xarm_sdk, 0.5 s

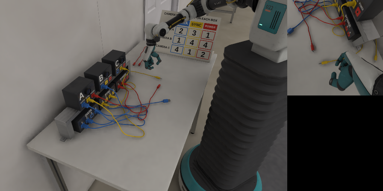R 295 -468 58, -48 28 -83, 85 -9 -52, 12, tips 18 28 107, 18 66 108, 6 43 74, -10 40 66, -22 39 59. Base. Camera 895 498 722, -37 -69 -62, -88 47 1
arm.set_servo_cartesian([294.8, -468.2, 58.3, -148.2, -11.1, 76.9])
arm.set_gripper_position(104)
arm.move_thumb(17.6, 27.9, 106.5)
arm.move_index(17.6, 65.9, 107.9)
arm.move_middle(6.4, 43.5, 74.2)
arm.move_ring(-10.1, 40.2, 65.8)
arm.move_little(-21.6, 39.4, 59.4)
base.move(0.0, 0.0, 0.0)

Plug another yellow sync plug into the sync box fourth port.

arm.set_servo_cartesian([307.1, -464.6, 51.1, -157.7, -23.2, 96.3])
arm.move_thumb(17.5, 27.6, 106.4)
arm.move_index(17.3, 65.7, 108.0)
arm.move_middle(6.4, 43.5, 74.4)
arm.move_little(-20.9, 39.5, 58.9)
